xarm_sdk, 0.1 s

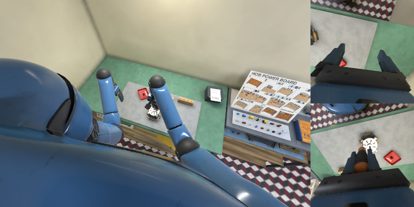R 434 179 220, 0 -1 -100, -9 100 -1, 30. L 400 479 166, 0 0 -100, -10 99 0, 94. Base. Head 25 60. Camera 89 28 912, 45 21 -87, 43 -90 0
right.set_servo_cartesian([433.5, 179.4, 220.3, -179.5, 0.0, -175.0])
right.set_gripper_position(274)
left.set_servo_cartesian([399.9, 479.4, 165.7, -179.9, 0.0, -174.0])
left.set_gripper_position(850)
base.move(0.0, 0.0, 0.0)
head.move(25.2, 60.3)

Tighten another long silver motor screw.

right.set_servo_cartesian([434.6, 179.9, 217.1, -179.8, 0.4, -203.9])
right.set_gripper_position(221)
left.set_servo_cartesian([400.5, 479.8, 165.2, -179.8, -0.1, -174.1])
head.move(25.1, 60.3)
